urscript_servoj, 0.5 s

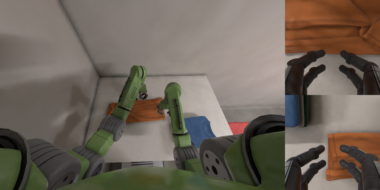R joints -4 -31 56 88 61 -149 -29, 402 -176 82, -1 0 -100, -8 100 0, 31, tips 19 -23 146, 18 23 146, -18 23 147, -18 -23 146. L joints -25 4 49 56 126 140 65, 515 -3 101, -1 0 -100, -7 100 0, 30, tips 18 23 147, 18 -23 147, -18 -23 147, -18 23 146. Torso joints 725. Base. Head -3 58. Camera 117 -4 777, 52 -3 -85, -5 -100 0
servoj([-0.0732, -0.5411, 0.9783, 1.5410, 1.0602, -2.6005, -0.5102]) # right
rq_move(193) # right
set_thumb([0.019, -0.023, 0.146]) # right
set_index([0.018, 0.023, 0.146]) # right
set_middle([-0.018, 0.023, 0.147]) # right
set_ring([-0.018, -0.023, 0.146]) # right
servoj([-0.4390, 0.0757, 0.8541, 0.9759, 2.2019, 2.4432, 1.1395]) # left
rq_move(194) # left
set_thumb([0.018, 0.023, 0.147]) # left
set_index([0.018, -0.023, 0.147]) # left
set_middle([-0.018, -0.023, 0.147]) # left
set_ring([-0.018, 0.023, 0.146]) # left
set_torso([0.725])
set_base([0.000, 0.000, 0.0000])
set_head([-0.0515, 1.0106])

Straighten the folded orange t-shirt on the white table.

servoj([-0.0727, -0.5332, 0.9729, 1.5359, 1.0572, -2.5967, -0.5139]) # right
rq_move(192) # right
set_thumb([0.019, -0.024, 0.146]) # right
set_index([0.018, 0.024, 0.146]) # right
set_ring([-0.018, -0.023, 0.147]) # right
servoj([-0.4375, 0.0840, 0.8465, 0.9714, 2.2070, 2.4377, 1.1420]) # left
set_base([-0.002, 0.000, -0.0003])
